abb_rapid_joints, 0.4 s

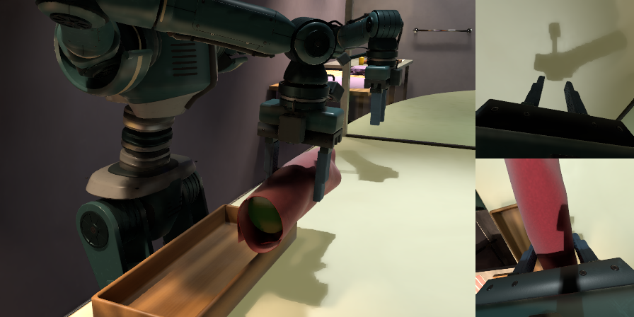R joints 118 51 -124 99 -72 79 -51, 459 -278 119, -7 0 -100, 100 3 -7, 63. L joints 83 51 -75 104 88 -100 54, 459 233 132, 0 0 -100, -2 100 0, 39. Torso joints 482. Base. Camera 720 -952 363, -45 85 -27, 88 47 0
T_ROB_R: MoveAbsJ [117.9,50.5,-124.2,99.3,-71.7,78.7,-50.6], vmax, fine, tool0;
T_ROB_R: g_MoveTo 63.5;
T_ROB_L: MoveAbsJ [83.4,50.5,-75.4,103.6,88.1,-99.8,53.8], vmax, fine, tool0;
T_ROB_L: g_MoveTo 39.4;
Set_torso [481.8];
Set_base [0.0,0.0,0.0];

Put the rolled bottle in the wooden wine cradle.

T_ROB_R: MoveAbsJ [119.8,67.8,-124.0,104.7,-76.4,89.4,-59.5], vmax, fine, tool0;
T_ROB_R: g_MoveTo 53.6;
T_ROB_L: MoveAbsJ [83.5,50.6,-75.4,103.7,88.1,-99.8,53.8], vmax, fine, tool0;
Set_base [0.0,-0.1,0.0];
